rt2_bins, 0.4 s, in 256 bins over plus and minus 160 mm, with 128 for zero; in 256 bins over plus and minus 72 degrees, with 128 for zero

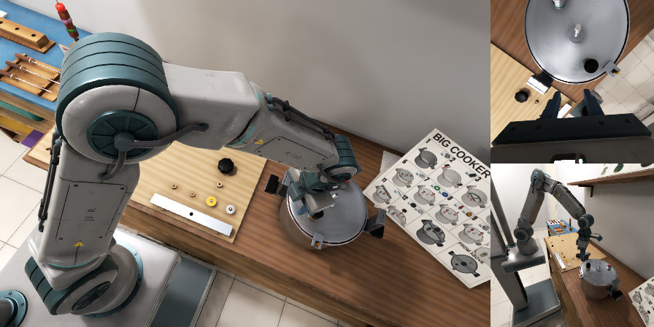R 381 -352 1004, 0 0 -100, -72 -69 0, 44. Base. Camera 100 -247 1626, 46 7 -88, 36 -93 11

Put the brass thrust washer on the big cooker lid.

0 124 194 93 128 128 143 146 128 128 128
